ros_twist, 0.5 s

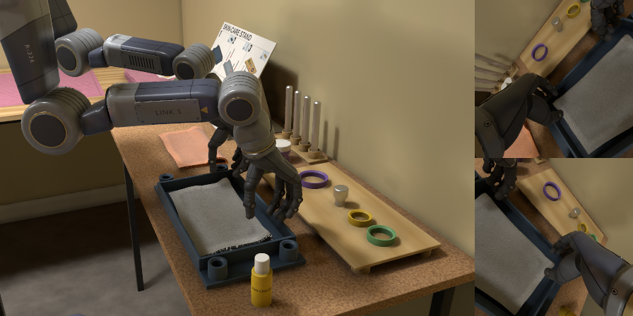R 457 -333 68, -25 -5 -97, 95 19 -25, 38, tips 15 22 124, 21 72 125, 4 77 125, -13 72 122, -28 74 109. L 458 -139 68, -25 5 -97, -94 21 26, 38, tips 15 -22 125, 21 -71 125, 4 -78 125, -12 -72 122, -28 -73 109. Base. Camera 131 -1024 521, 34 85 -41, 93 -37 -1

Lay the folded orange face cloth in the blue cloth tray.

right_twist: {linear: {x: 0.016, y: 0.182, z: 0.047}, angular: {x: 0.02, y: -0.08, z: -0.03}}
right_gripper: {position: 0.034}
right_thumb: {thumb_x: 0.000, thumb_y: 0.000, thumb_z: 0.000}
right_index: {index_x: 0.000, index_y: -0.003, index_z: -0.001}
right_middle: {middle_x: 0.000, middle_y: -0.014, middle_z: 0.000}
right_ring: {ring_x: 0.000, ring_y: 0.000, ring_z: 0.000}
right_little: {little_x: 0.000, little_y: 0.000, little_z: 0.000}
left_twist: {linear: {x: 0.022, y: 0.181, z: 0.049}, angular: {x: -0.02, y: -0.08, z: -0.02}}
left_gripper: {position: 0.034}
left_thumb: {thumb_x: 0.000, thumb_y: 0.000, thumb_z: 0.000}
left_index: {index_x: 0.000, index_y: 0.000, index_z: 0.000}
left_middle: {middle_x: 0.000, middle_y: 0.013, middle_z: 0.002}
left_ring: {ring_x: 0.000, ring_y: 0.000, ring_z: 0.000}
left_little: {little_x: 0.000, little_y: 0.000, little_z: 0.000}
cmd_vel: {linear: {x: 0.001, y: 0.000}, angular: {z: 0.002}}
